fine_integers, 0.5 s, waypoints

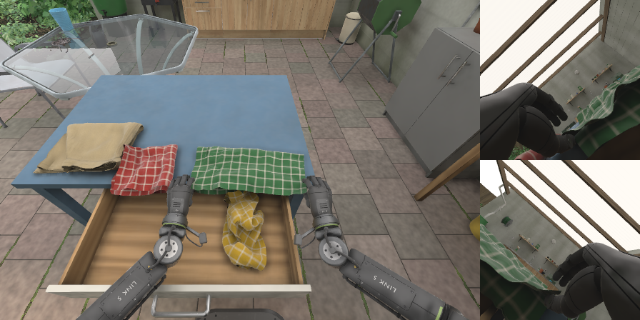R 485 -203 812, 85 7 -53, 53 4 85, 21, tips 13 23 104, 17 56 105, 3 56 105, -10 56 103, -23 58 92. L 488 151 812, 85 -5 -53, -53 3 -85, 20, tips 12 -23 104, 18 -56 105, 3 -56 105, -10 -56 102, -23 -58 91. Base. Head 0 50. Camera 129 0 1363, 64 0 -77, 0 -100 0
48466,-20303,81225,15530,16815,9298,2054,1287,2255,10434,1736,5583,10523,344,5555,10504,-1017,5586,10254,-2287,5796,9208,48801,15106,81229,-15663,16640,-9185,2029,1235,-2296,10447,1759,-5554,10517,332,-5617,10520,-1005,-5591,10222,-2334,-5782,9134,0,0,0,-2,8713

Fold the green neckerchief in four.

46518,-23656,81501,15075,17416,9625,2068,1281,2256,10435,1748,5648,10557,341,5546,10507,-1015,5605,10260,-2275,5793,9209,45329,15645,81927,-15662,16638,-9184,2024,1238,-2347,10441,1751,-5523,10497,338,-5632,10495,-1002,-5599,10219,-2333,-5789,9131,9,11,0,-32,8713
